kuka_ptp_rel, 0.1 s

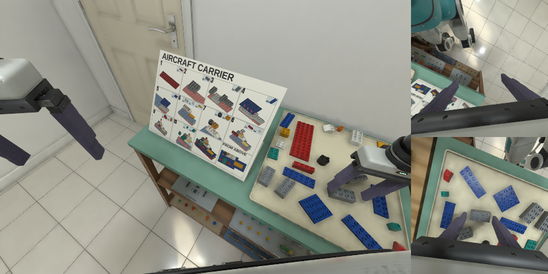R joints 109 101 -118 127 -99 84 -129, 287 -430 44, 0 0 -100, 40 92 0, 76. L joints 132 61 -108 124 -63 95 -119, 340 250 244, 0 0 -100, 0 100 0, 128. Torso joints 333. Base. Camera 146 -7 498, 64 -6 -77, -9 -100 0

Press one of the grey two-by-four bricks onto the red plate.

R: PTP_REL {A1 -0.48, A2 -0.49, A3 -0.48, A4 -0.23, A5 -0.36, A6 -0.91, A7 0.32}
